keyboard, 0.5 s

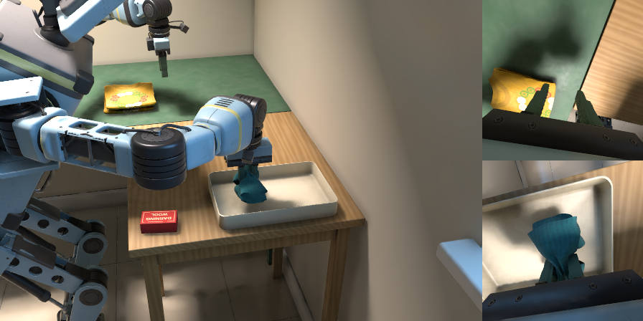R 14 700 1031, 0 100 -1, -98 0 -22, 16. L -264 599 1575, 1 100 2, 24 2 -97, 50. Base. Camera 756, 0 52 85, 100 0 0

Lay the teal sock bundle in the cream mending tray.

R> d1 f32 x8
